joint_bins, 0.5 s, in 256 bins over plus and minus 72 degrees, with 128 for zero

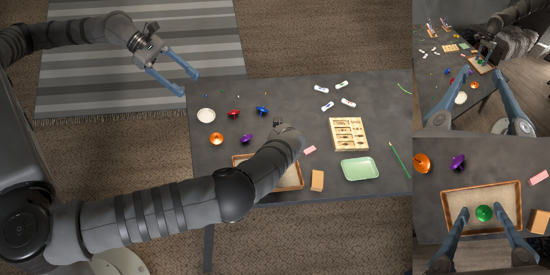R joints 99 20 -137 66 -59 51 -60, 664 -150 32, 9 26 -96, 94 -34 -1, 64. L joints 25 51 -27 120 -105 51 -41, 532 115 222, 44 -83 -34, -89 -46 0, 60. Camera 154 -674 1235, 28 49 -83, 88 -48 1

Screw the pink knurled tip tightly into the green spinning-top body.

124 154 155 142 119 128 122 131 128 128 128 128 128 128 128 123
